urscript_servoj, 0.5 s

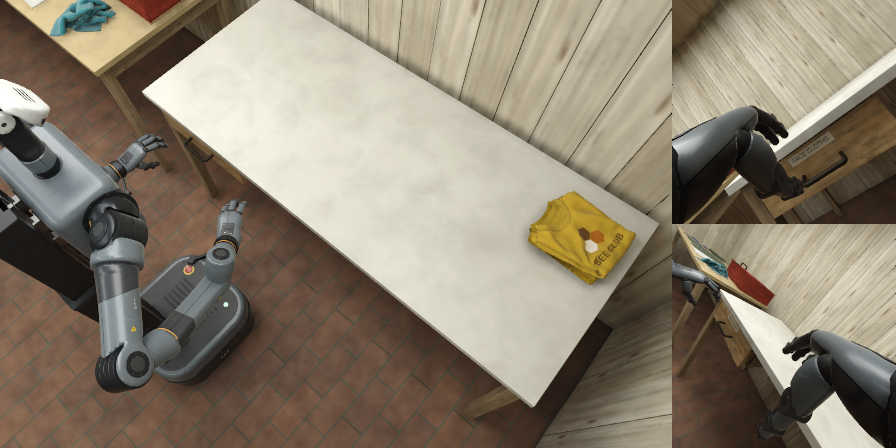R joints -67 61 7 137 -45 17 77, 298 -229 922, 32 27 -91, 69 59 42, 96, tips 17 -13 122, 29 106 123, 6 107 124, -18 107 121. L joints -16 71 -61 132 101 68 -62, 336 236 805, 71 1 -70, -70 0 -71, 65, tips 16 -6 123, 27 -88 125, 6 -88 125, -16 -88 121. Torso joints 683. Base. Camera 57 -928 2230, 30 32 -90, 67 -75 -4
servoj([-1.1640, 1.0585, 0.1177, 2.3852, -0.7833, 0.2964, 1.3436]) # right
rq_move(0) # right
set_thumb([0.017, -0.013, 0.122]) # right
set_index([0.029, 0.106, 0.123]) # right
set_middle([0.006, 0.107, 0.124]) # right
set_ring([-0.018, 0.107, 0.121]) # right
servoj([-0.2760, 1.2384, -1.0694, 2.3076, 1.7605, 1.1950, -1.0869]) # left
rq_move(83) # left
set_thumb([0.016, -0.006, 0.123]) # left
set_index([0.027, -0.088, 0.125]) # left
set_middle([0.006, -0.088, 0.125]) # left
set_ring([-0.016, -0.088, 0.121]) # left
set_torso([0.683])
set_base([0.000, 0.000, 0.0000])

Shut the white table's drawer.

set_thumb([0.017, -0.012, 0.122]) # right
servoj([-0.3836, 1.3982, -1.0757, 2.4420, 1.6915, 1.2776, -1.0374]) # left
rq_move(49) # left
set_thumb([0.016, 0.002, 0.123]) # left
set_index([0.028, -0.095, 0.125]) # left
set_middle([0.006, -0.096, 0.125]) # left
set_ring([-0.017, -0.096, 0.121]) # left
set_base([0.000, 0.000, 0.0002])
